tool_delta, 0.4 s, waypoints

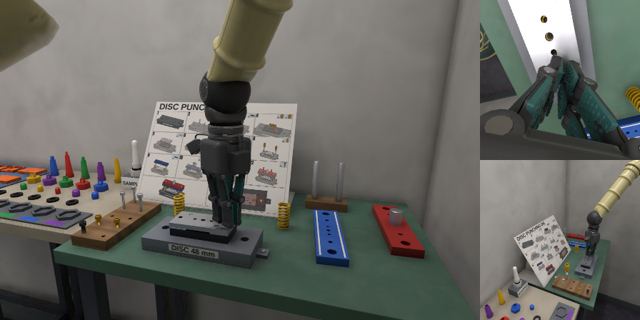R -26 239 524, 0 100 0, 74 0 67, 7. Base. Camera 1114, 0 24 97, 100 0 0

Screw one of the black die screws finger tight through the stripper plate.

R501497501500499605493 B500500500
